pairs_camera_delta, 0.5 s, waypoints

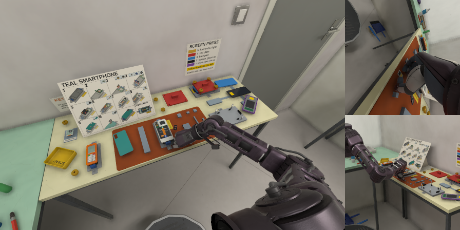R 36 132 659, -17 32 93, -92 30 -27, 9, tips 14 23 90, 15 55 91, 5 36 62, -8 34 56, -17 33 50. Base. Head -20 49. Camera 581, 0 -66 -75

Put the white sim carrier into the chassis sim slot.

position x=+1 y=+3 z=+2 rotation rx=-0.2 ry=+0.2 rz=-0.2 grip=-9 thumb thumb_x=+1 thumb_y=+5 thumb_z=+1 index index_x=+1 index_y=-6 index_z=+0 middle middle_x=+0 middle_y=+0 middle_z=+0 ring ring_x=+0 ring_y=+0 ring_z=+0 little little_x=-1 little_y=+0 little_z=+0 | base forward=+0 left=+0 turn_left=+0.0
